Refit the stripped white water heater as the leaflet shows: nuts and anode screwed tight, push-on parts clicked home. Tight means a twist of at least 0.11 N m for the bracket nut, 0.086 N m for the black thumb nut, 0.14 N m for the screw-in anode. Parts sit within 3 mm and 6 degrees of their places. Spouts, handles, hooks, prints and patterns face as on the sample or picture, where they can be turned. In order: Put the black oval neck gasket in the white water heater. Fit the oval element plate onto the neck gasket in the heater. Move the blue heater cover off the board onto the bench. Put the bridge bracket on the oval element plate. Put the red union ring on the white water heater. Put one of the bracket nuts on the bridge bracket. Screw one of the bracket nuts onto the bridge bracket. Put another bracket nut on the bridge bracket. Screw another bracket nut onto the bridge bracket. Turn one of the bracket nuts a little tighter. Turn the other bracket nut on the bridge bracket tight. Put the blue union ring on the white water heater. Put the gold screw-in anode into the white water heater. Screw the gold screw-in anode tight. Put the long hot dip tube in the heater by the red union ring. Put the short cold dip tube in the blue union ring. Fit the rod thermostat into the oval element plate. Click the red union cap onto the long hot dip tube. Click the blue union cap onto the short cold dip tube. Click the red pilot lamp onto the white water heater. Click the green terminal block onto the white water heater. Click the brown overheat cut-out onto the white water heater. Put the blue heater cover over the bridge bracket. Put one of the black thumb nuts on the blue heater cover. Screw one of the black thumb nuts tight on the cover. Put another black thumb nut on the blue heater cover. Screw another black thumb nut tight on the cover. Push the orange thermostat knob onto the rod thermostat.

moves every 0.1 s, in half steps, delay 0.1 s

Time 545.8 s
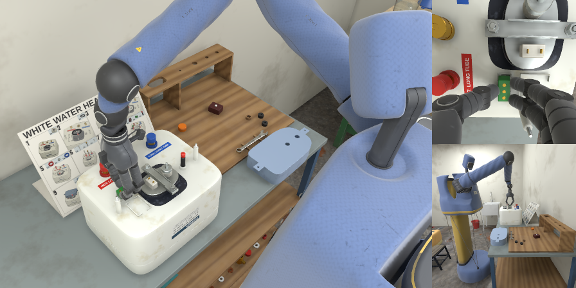C545 R453719430501600498569498428014t500481676i515518678m485518678e528593498

R500498494
R502498494
hold
R504498496
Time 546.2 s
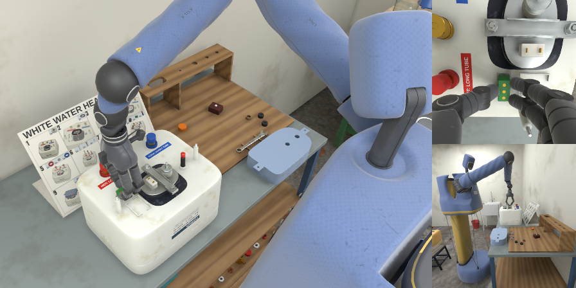C545 R453719430501600499569498428014t500481676i515518678m485518678e528593498

R502498498
R500498500
hold
R498498498
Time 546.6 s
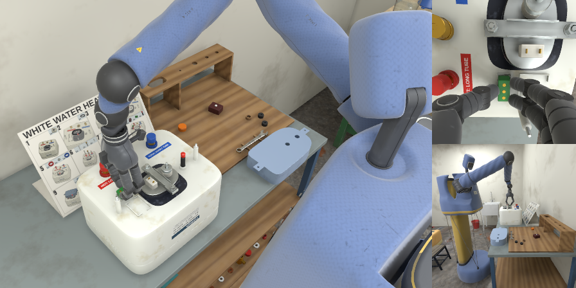C545 R454719430501600499569498428014t500481676i515518678m485518678e528593498

R498498496
hold
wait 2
R500500498
R502504498
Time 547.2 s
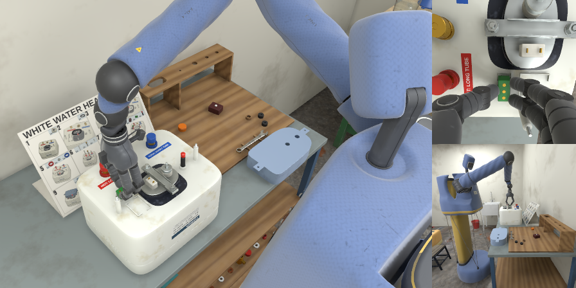C545 R453719430501600499569498428014t500481676i515518678m485518678e528594498

R502506496
R500506496
R500508496
R500498496
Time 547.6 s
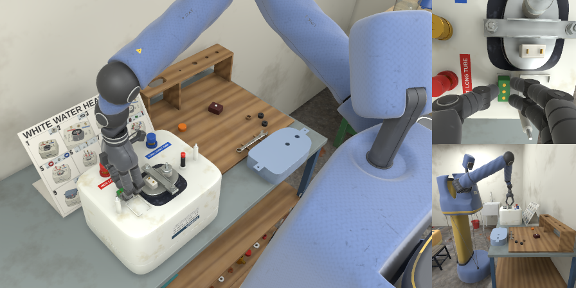C545 R454720430501600499569498428014t500481676i515518678m485518678e528594498

hold
hold
hold
hold
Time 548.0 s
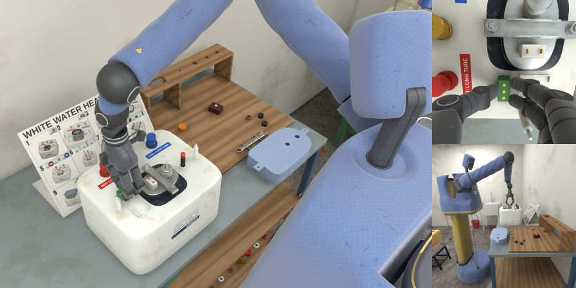C545 R454720430501600499569498428014t500481676i515518678m485518677e528594498

hold
R500490496
R500484496
R500488498
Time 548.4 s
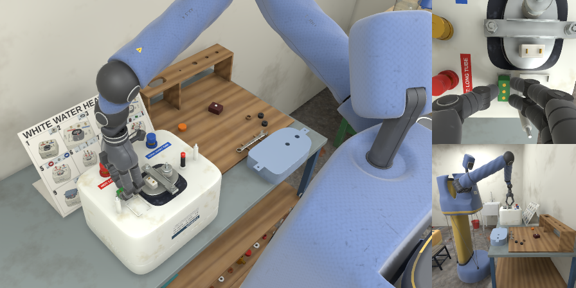C545 R453719430501600499569498428014t500481676i515518678m485518678e528594498

R500494498
hold
hold
R500500498
R500502498498500502500
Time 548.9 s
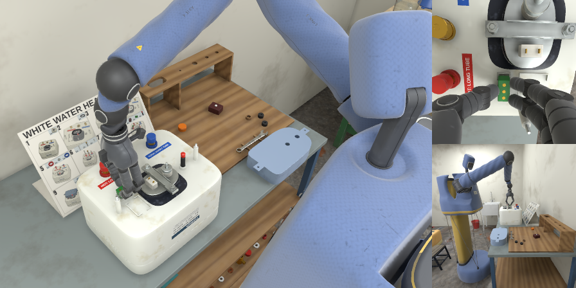C545 R453718430501600499569498428014t500481676i515518678m485518678e528593498

R500506498496500502500
R500508498496500502500
R498508498498500500500
R498508498
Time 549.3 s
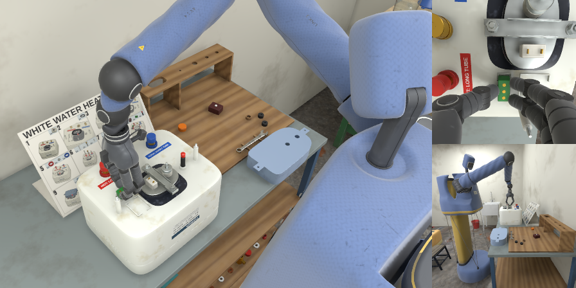C545 R453720430500600496569497428014t500481676i515518678m485518678e529595500

R498508496
R500496496
hold
hold
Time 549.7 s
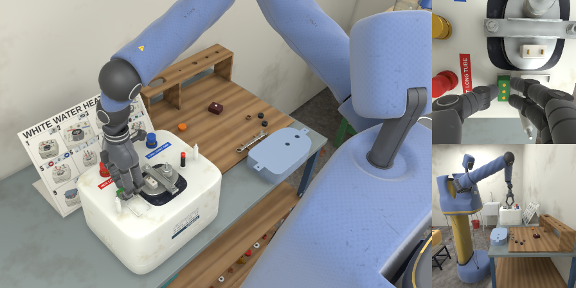C545 R453720430500600496569497428014t500481676i515518678m485518678e529596501

hold
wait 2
R498500496
hold
hold
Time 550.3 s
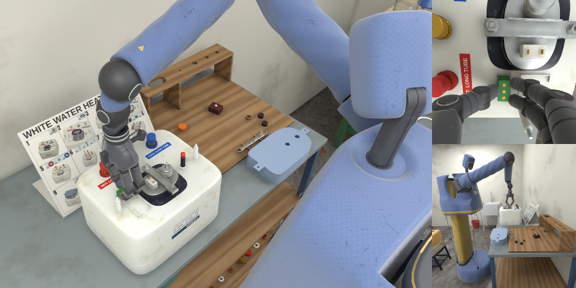C545 R453720430500600496569497428014t500481676i515518678m485518678e529596500

hold
R498500496
hold
R500500496
hold
R502500496
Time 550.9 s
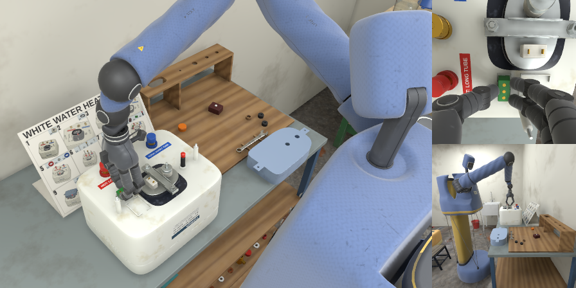C545 R453720430500600496569497428014t500481676i515518678m485518678e529596500

hold
R500500498
R498500500
hold
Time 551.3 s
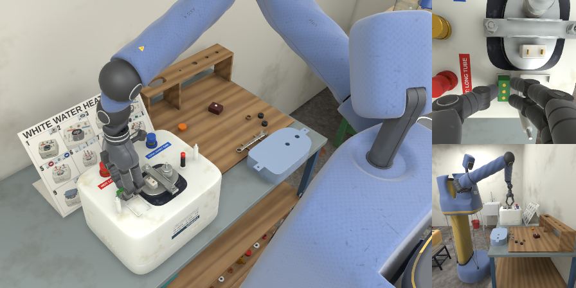C545 R454720430500600496569497428014t500481676i515518678m485518677e529596501

R496500498
R496500496
R498500494
hold
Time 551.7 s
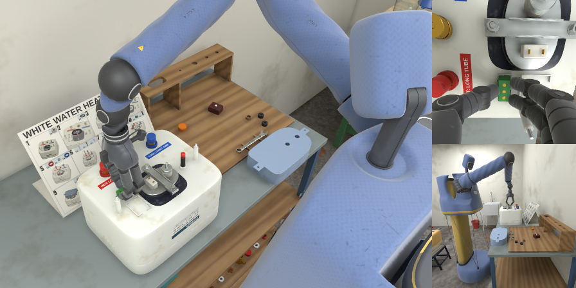C545 R453720430500600496569497428014t500481676i515518678m485518678e529596501

R500500494
R502500494
hold
R502500498
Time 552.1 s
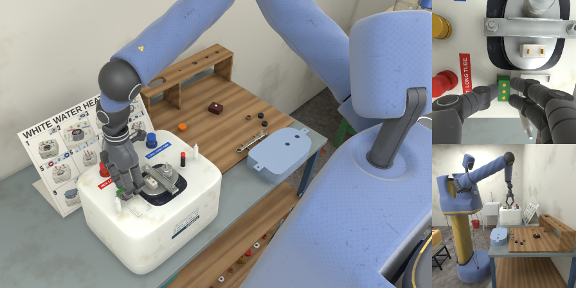C545 R453720430500600496569497428014t500481676i515518678m485518677e529596500

hold
R500500498
R498500496
hold
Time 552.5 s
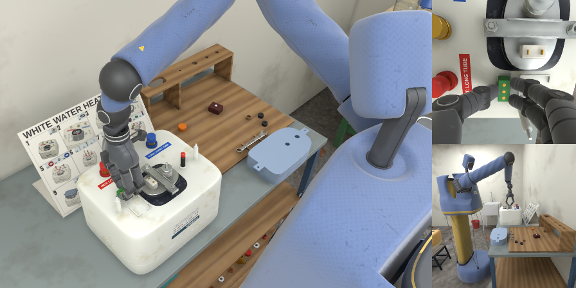C545 R454720430500600496569497428014t500481676i515518678m485518677e529596501

R498500496
hold
hold
R500502496
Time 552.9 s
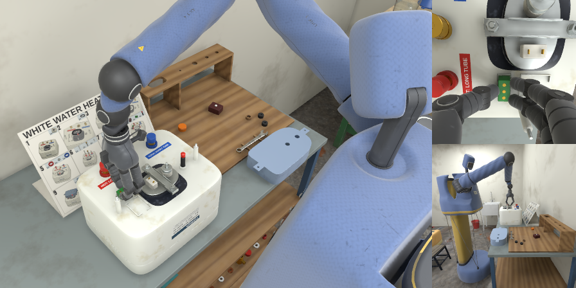C545 R453720430500600496569497428014t500481676i515518678m485518677e529596501

R500504498
R500506498
R500510496
R500498498
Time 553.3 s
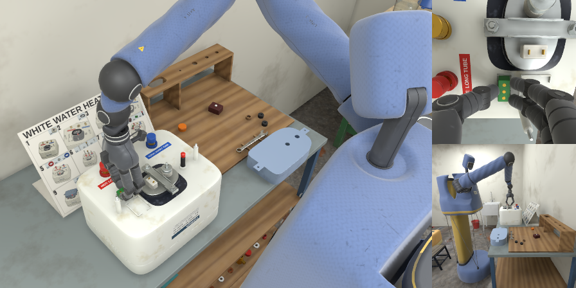C545 R453721430500600496569497428014t500481676i515518678m485518677e529596501

hold
R500500496
hold
hold
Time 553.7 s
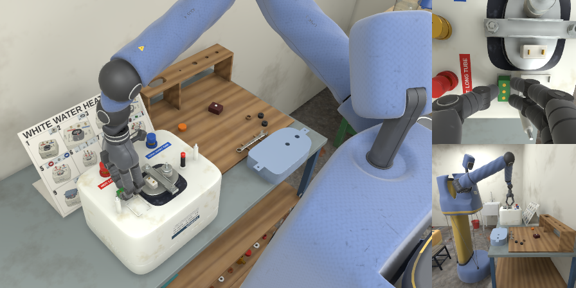C545 R454720430500600496569497428014t500481676i515518678m485518677e529596501

hold
R500492496
R500486496
R500488496
hold
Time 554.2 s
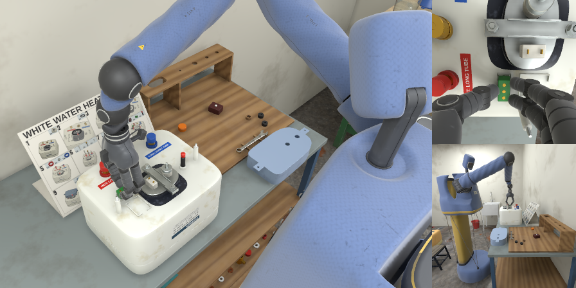C545 R453719430500600496569497428014t500481676i515518678m485518677e530595501

hold
hold
R500500498
R500504498496500500500
R500508498
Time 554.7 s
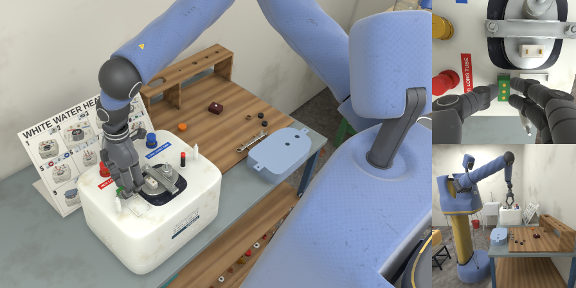C545 R453719430500600495569496428014t500481676i515518678m485518677e530596501

R500510498
R500510496
R500498496
hold
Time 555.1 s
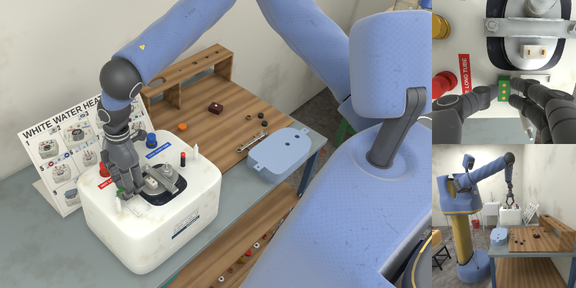C545 R454721430500600494569496428014t500481676i515518678m485518677e530597502

hold
hold
hold
hold
hold
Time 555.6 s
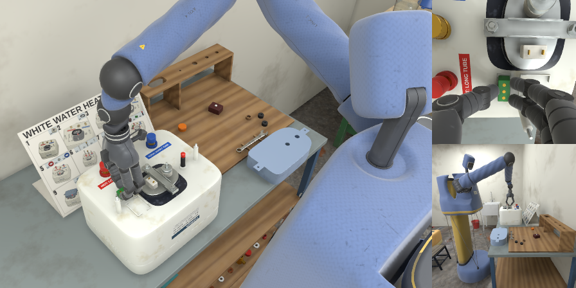C545 R454720430500600494569496428014t500481676i515518678m485518677e530597502

R500500496
hold
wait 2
R498500496
hold
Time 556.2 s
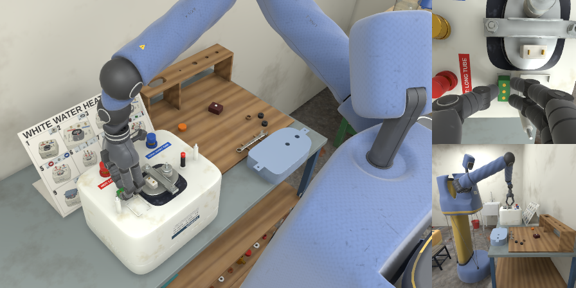C545 R453720430500600494569496428014t500481676i515518678m485518677e530597502

R500500496
R502502496
hold
R502500498
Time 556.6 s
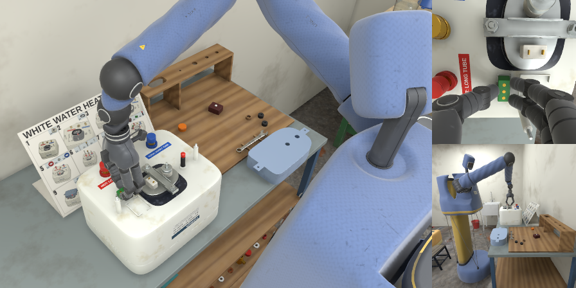C545 R454721430500600494569496428014t500481676i515518678m485518677e530597502

hold
R500500498
R498500498
R496500498
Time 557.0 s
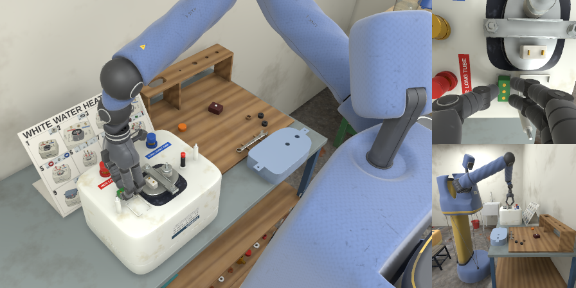C545 R454720430500600494569496428014t500481676i515518678m485518677e530597502

hold
R498500494
hold
R500500494
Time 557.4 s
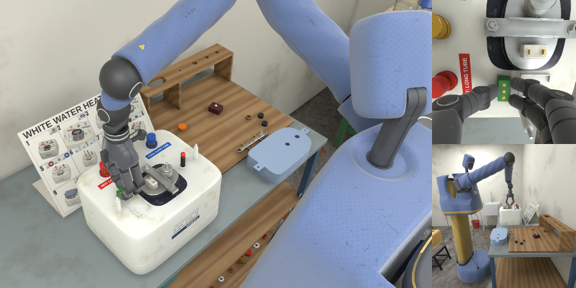C545 R453720430500600494569496428014t500481676i515518678m485518677e530597502

R502500494
R504500496
R502500498
hold
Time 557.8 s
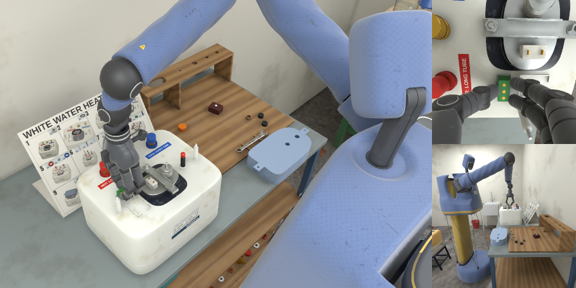C545 R454720430500600494569496428014t500481676i515518678m485518677e530597502

R500500498
hold
R498500496
hold
hold
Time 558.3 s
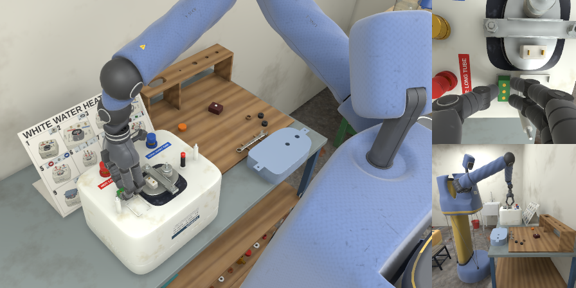C545 R454720430500600494569496428014t500481676i515518678m485518677e530597502

hold
R500504498
R502506498
R502508498
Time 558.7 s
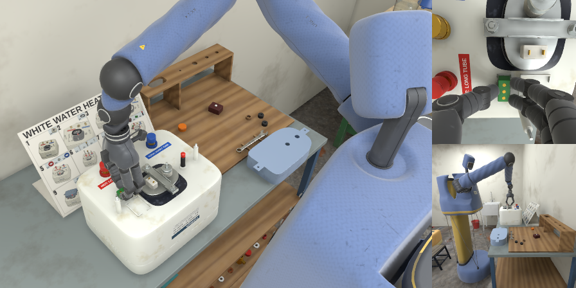C545 R454721430500600494569496428014t500481676i515518678m485518677e530598502

R500498496
hold
hold
hold
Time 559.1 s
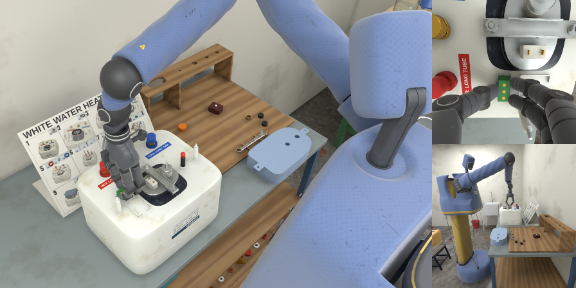C545 R454720430500600494569496428014t500481676i515518678m485518677e530598502

hold
hold
R500492498
R500486498
R500488496
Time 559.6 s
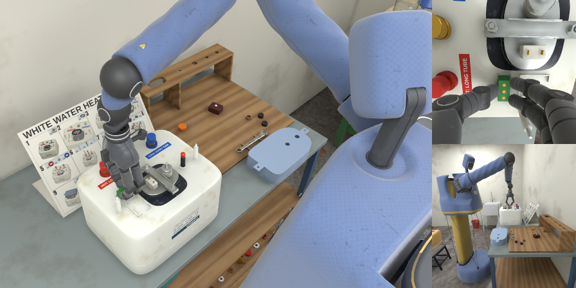C545 R454720430500600494569496428014t500481676i515518678m485518677e530597502

hold
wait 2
R500500498t500515494i500488496m500487495
R500504498t500516494i500487496
R500506498t500516493
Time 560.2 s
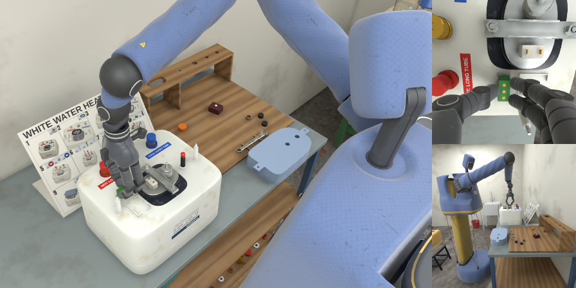C545 R454719430500600494569496428014t500481676i515518678m485518677e531597502

R500504496t500512495i500490496m500490496
R500502496t500504499i500497499m500497499
Rt500499500i500501500m500501500
Rt500498500i500502500m500502500
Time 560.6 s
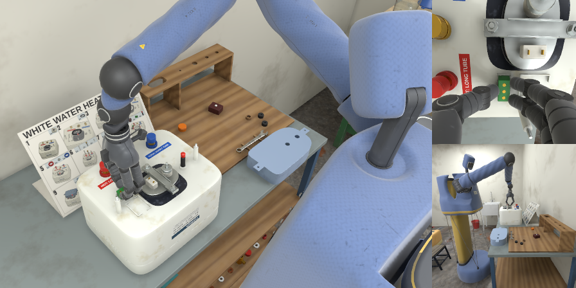C545 R454720430500600494569496428015t500481676i515518678m485518677e530598502

Rt500497500i500503500m500503500
hold
Rm500502500
Rt500499500i500502500
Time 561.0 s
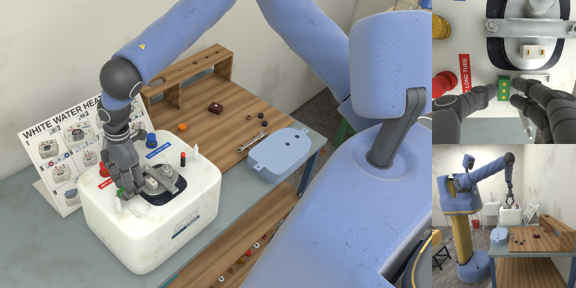C545 R454720430500600494569496428021t500478677i515521678m485521678e530598502

Rt500499500
Rt500499500
Rt500499500m500501500
R500500496506496500500
R500504496512492499500
R500506496
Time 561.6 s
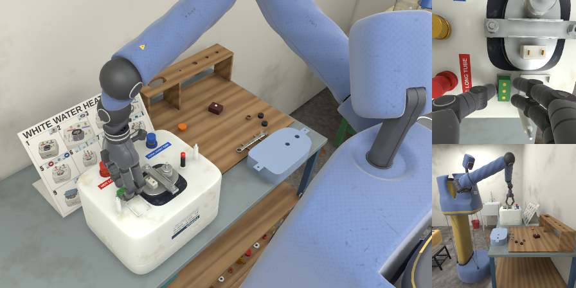C545 R454720430500600496570497429024t500476677i515523678m485523678e530597501

R500506496
hold
hold
Rt500504500i500495500m500497500
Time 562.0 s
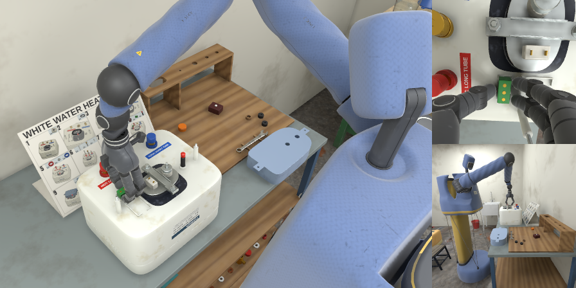C545 R454722430500600499572499430025t500476677i515523678m485523678e527596499

Rt500505500i500494500m500496500
Rt500505500i500494500
Rt500502500i500494499m500496500
Rt500503499i500497499m500499500
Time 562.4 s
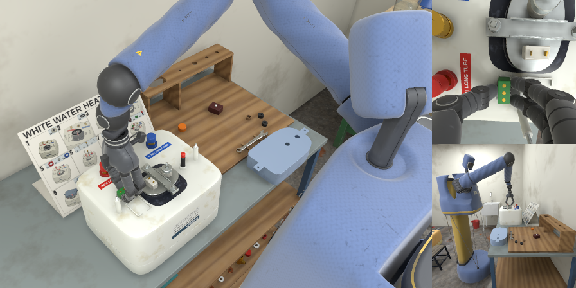C545 R454722430500600499572499430018t500479677i515519679m485520678e527596499

Rt500510496i500492497m500494498
Rt500516493i500488495m500489496
Rt500518492i500486494m500488495
Rt500517493i500485494m500487495
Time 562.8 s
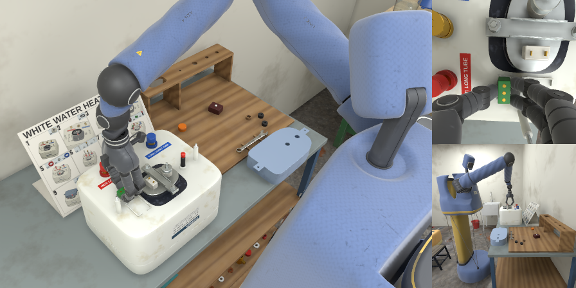C545 R454722430500600499572499430015t500481676i515518678m485519678e527596499

hold
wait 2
R500502498498502500500
R500504498498504500500
R500504498498506500500
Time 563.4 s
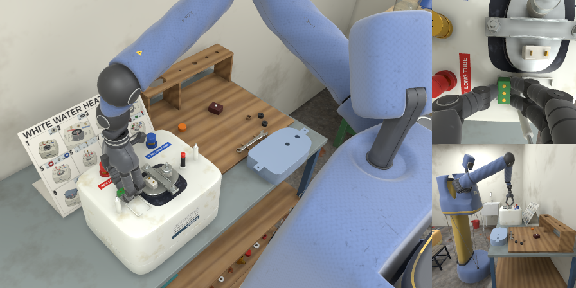C545 R454722430500600498571499430014t500481676i515517678m485519677e528597500

R500498498500500500500
hold
R500500496502498500500
hold
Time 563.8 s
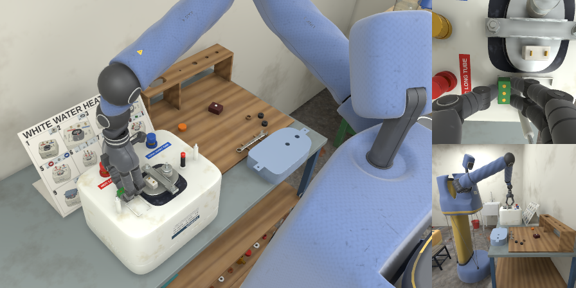C545 R454722430500600498571499429014t500481676i515517678m485519677e528597500

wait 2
R500504498t500524489i500480492m500482493
R500508496t500526488i500478491m500480492
R500510496t500527487
R500514496i500477490
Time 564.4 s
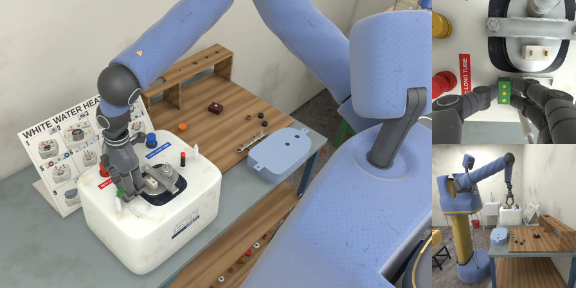C545 R454722430500600499571499429014t500482676i515517678m485518677e527597500

R502516496m500479491
Rm500480492
R500514496
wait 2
R500506498
R500500498t500520491i500483494m500485495
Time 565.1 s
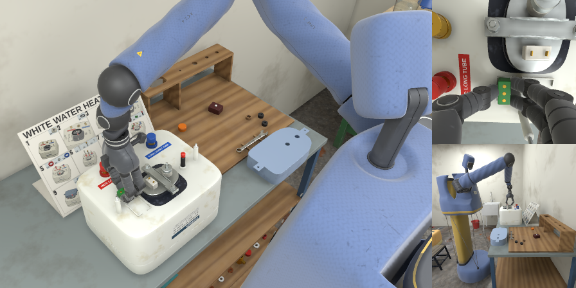C545 R454723430500600499571499430013t500482676i515517678m485518677e527598500

R500498496t500507497i500494498m500495498
Rt500499500i500501500m500501500
Rt500498500i500502500m500502500
Rt500497500i500503500m500503500
Rt500497500i500503500m500503500
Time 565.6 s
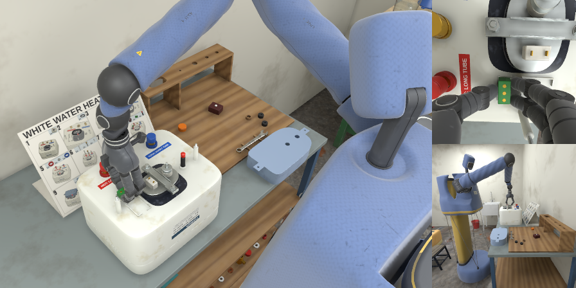C545 R454722430500600499571499430019t500479676i515520678m485521677e527597500

hold
Rt500498500i500503500m500501500
R502496498t500498500
R502480498i500502500m500501501
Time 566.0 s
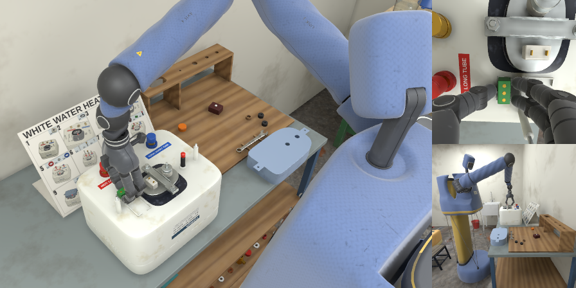C545 R454722430500600499571499430025t500476676i515523678m485523677e528597500

R502462502t500498501
R509446519
R519438539500498500500t500495501i500504500m500504500
R528434556500496500500t500487500i500513500m500512500e566458528
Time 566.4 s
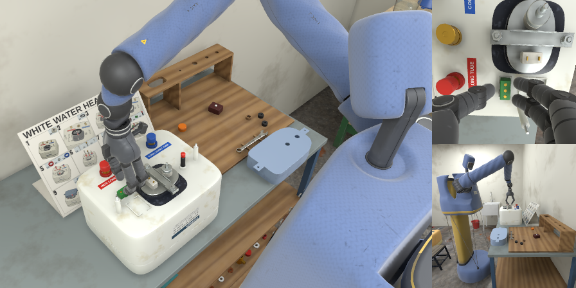C545 R456712435500600499571499430029t500474677i515525678m485525678e534591502

R533434570500496500500t500484500i500516500m500516500e574458531
R537440580500496500500e580466535
R539450584500496498500e578474535
R542462590502494498500e578482535
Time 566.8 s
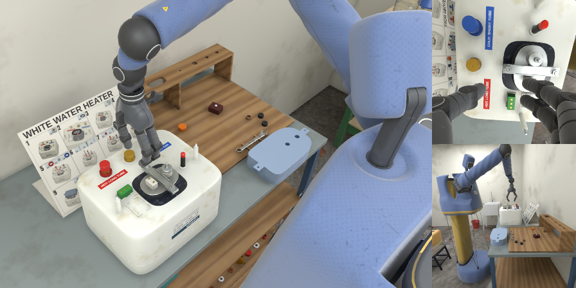C545 R464700452500600498574499432059t500458677i515540678m485540678e552583510

R542472592502494500500e579488537
R544486593502496500500e577498537
R544494595502496500500e574502535
R544506593500496498500e568510534
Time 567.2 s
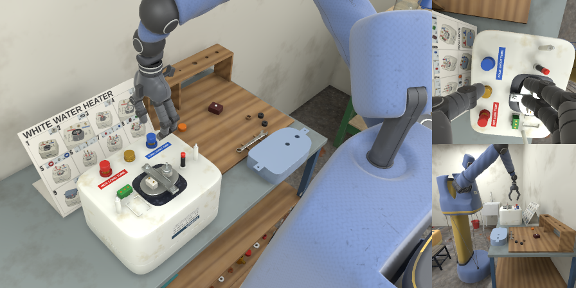C545 R472696470499600499576500435060t500458677i515541678m485541678e565581516

R544514593500496498500
R544524591502496500500
R542528590502496500500
R542534588502494500500e552526529
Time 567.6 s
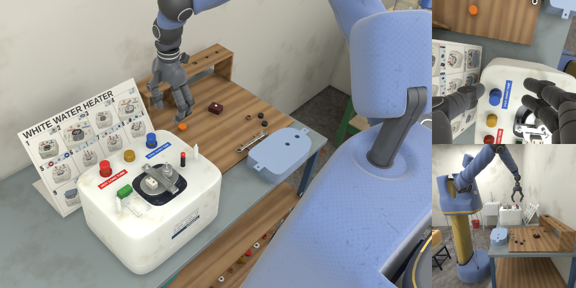C545 R483701494500600498578499438060t500458677i515541678m485541678e584586525

R542540588502494500500e550526525
R542544586502496500500e548530525
R539546584502496500500
R539548584502494500500
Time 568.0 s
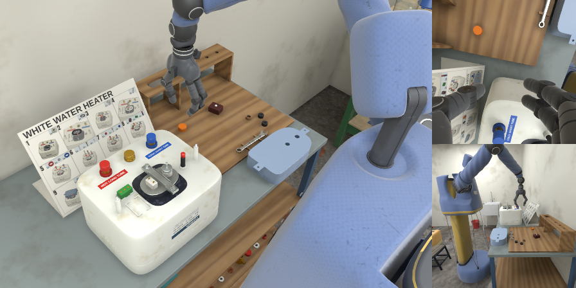C545 R491710511500600498580499441060t500458677i515541678m485541678e592590529

R539552582502494500500
R537552580502496502500e537536520
R539552580502496502500e535534518
R539550582504496500500e533536518
